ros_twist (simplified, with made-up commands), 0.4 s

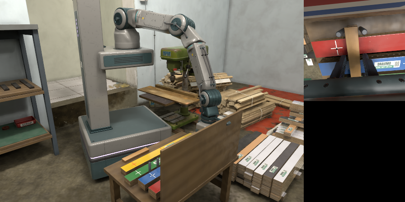R 214 -571 318, -1 0 -100, -96 -29 1, 37. Base. Camera -356 -1255 831, 39 86 -33, 91 -42 -1

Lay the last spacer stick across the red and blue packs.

twist: {linear: {x: -0.058, y: 0.025, z: 0.119}, angular: {x: 0.00, y: 0.00, z: 0.29}}
gripper: {position: 0.037}
cmd_vel: {linear: {x: 0.000, y: 0.000}, angular: {z: 0.000}}
